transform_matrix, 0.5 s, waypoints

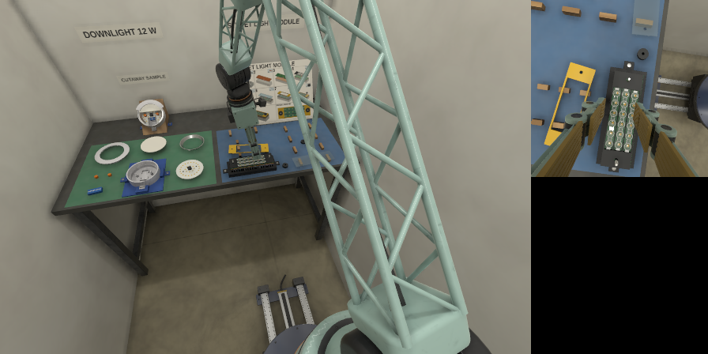R 803 79 94, 0 -17 -99, -100 -1 0, 52. Camera 57 194 755, 65 -14 -74, -21 -98 0
matrix: 0.009 -1.000 -0.002 0.803 -0.985 -0.009 -0.172 0.079 0.172 0.003 -0.985 0.094; gripper: 0.052

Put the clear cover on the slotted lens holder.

matrix: 0.040 -0.999 0.035 0.777 -0.716 -0.053 -0.696 -0.091 0.697 0.003 -0.717 0.092; gripper: 0.076
